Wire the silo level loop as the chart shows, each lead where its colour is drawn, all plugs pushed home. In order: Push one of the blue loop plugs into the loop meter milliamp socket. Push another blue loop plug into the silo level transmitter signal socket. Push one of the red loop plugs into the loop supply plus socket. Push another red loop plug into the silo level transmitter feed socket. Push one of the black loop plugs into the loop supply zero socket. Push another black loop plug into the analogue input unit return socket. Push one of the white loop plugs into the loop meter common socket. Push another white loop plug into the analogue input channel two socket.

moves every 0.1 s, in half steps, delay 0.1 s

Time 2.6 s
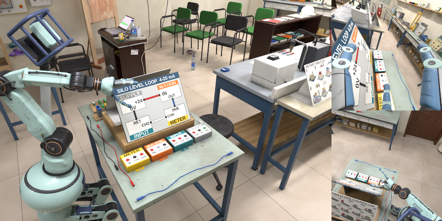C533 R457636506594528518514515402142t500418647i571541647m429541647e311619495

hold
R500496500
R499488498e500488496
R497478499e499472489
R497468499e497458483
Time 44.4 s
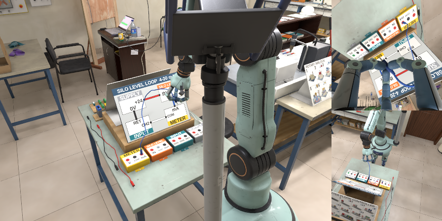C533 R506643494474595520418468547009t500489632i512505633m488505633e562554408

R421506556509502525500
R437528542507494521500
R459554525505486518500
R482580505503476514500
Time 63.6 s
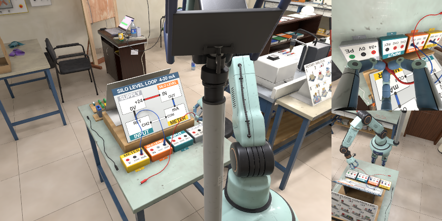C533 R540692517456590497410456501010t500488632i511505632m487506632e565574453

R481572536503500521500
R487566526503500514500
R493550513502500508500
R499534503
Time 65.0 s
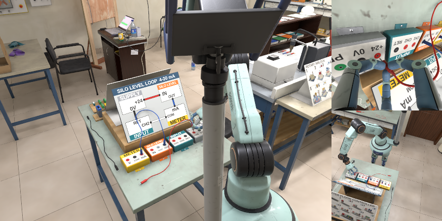C533 R536710524444583498417444499010t500488632i511505632m487506632e567591470

R503508498
R502506499
R498506501
R496508505
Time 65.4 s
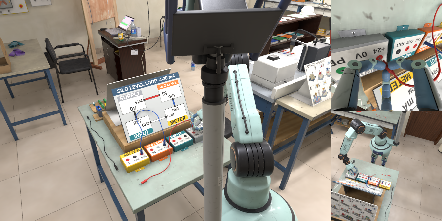C533 R537712524444583498417444499009t500488632i511505632m487506632e568592471

R497506504502500499500
R502504499m508497494
R502504499
hold
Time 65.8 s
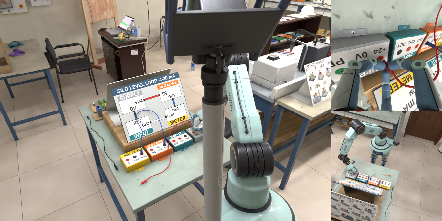C533 R537713524444583498417444498009t500488632i511505632m487506632e568593471

R500502500499500498500
hold
hold
R502504499501500497500i491497494m510497494
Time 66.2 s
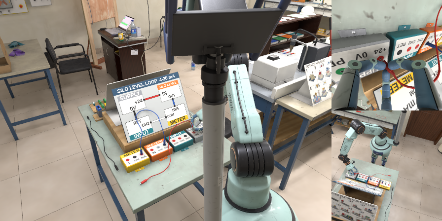C533 R537713524445583498417445499009t500488632i511506632m487506632e567593471

R504506500501500493500t500502499i490497493m511496493
R506508499499500489500i490496493
R507508501499500487500t500504497i492496495m509497495
R504510500500500484500t500503497
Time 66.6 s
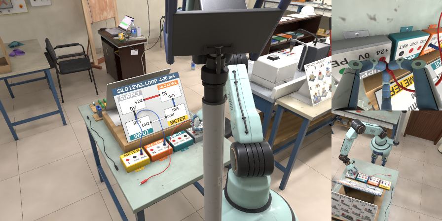C533 R538714524450586498414450499008t500490632i511505632m487505632e567592471

R502510499500500484500t500502498
R500510500
R500510500500500496500
Rt500500501
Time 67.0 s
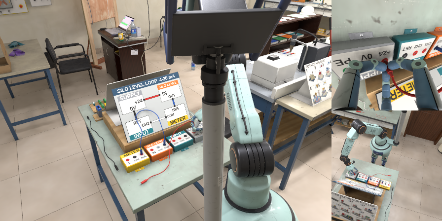C533 R539715524457590499410457499007t500491630i511505632m488505631e564591470

Ri491498495
hold
Ri490498494
Ri493498496m507498497
R500504500501500497500i497499499m503499499
R500502500501500493500t500499500i501500500m499500500
